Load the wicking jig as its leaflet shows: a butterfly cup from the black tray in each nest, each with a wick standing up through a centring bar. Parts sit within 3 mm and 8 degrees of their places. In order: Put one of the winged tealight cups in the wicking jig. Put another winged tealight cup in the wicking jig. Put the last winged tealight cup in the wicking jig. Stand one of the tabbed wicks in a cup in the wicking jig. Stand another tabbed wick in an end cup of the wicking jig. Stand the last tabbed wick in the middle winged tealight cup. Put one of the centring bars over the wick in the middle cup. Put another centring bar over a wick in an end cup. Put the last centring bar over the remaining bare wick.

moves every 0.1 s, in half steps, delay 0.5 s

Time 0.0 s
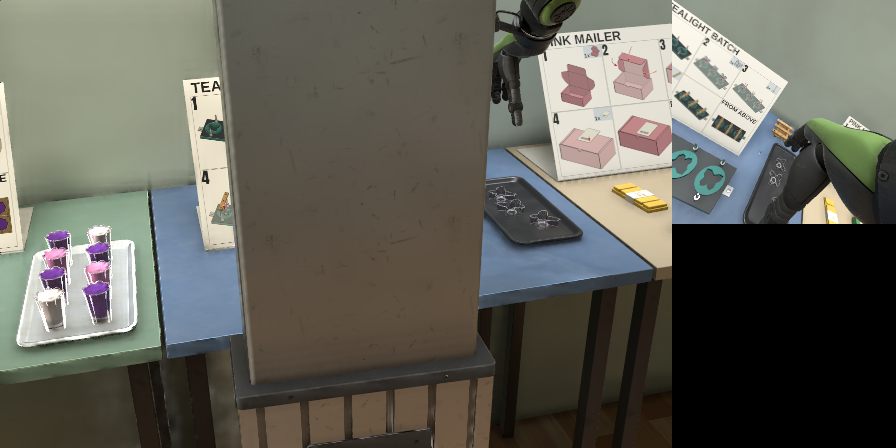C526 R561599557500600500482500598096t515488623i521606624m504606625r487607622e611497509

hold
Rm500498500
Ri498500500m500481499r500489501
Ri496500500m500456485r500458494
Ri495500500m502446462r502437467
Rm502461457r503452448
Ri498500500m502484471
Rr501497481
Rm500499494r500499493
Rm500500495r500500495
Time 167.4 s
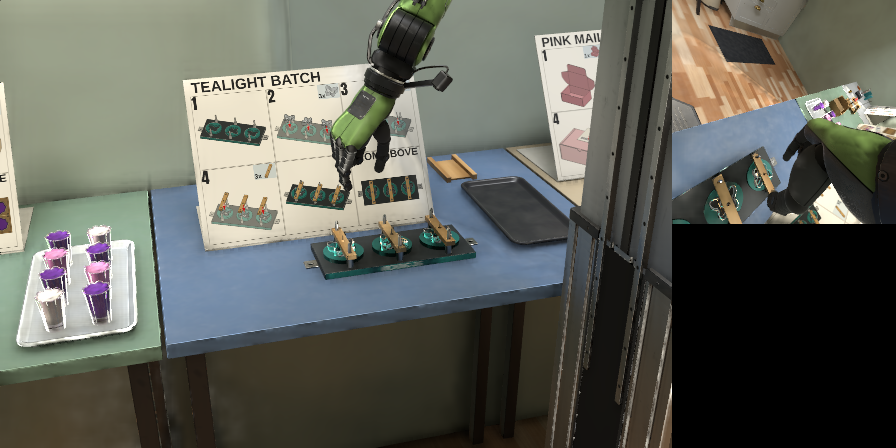C526 R505621543503595530422521441032t515515624i515579625m507544574r490540566e555521589

hold
hold
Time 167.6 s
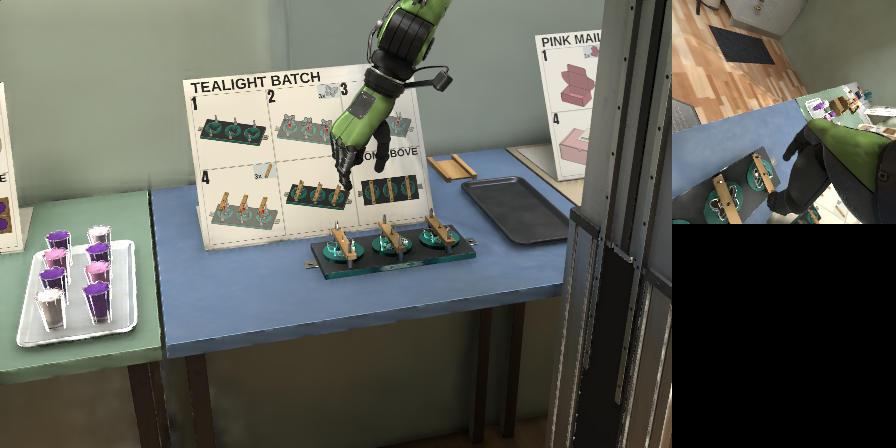C526 R505621543503595530422521441032t515515624i515579625m507544574r490540566e555521589

done
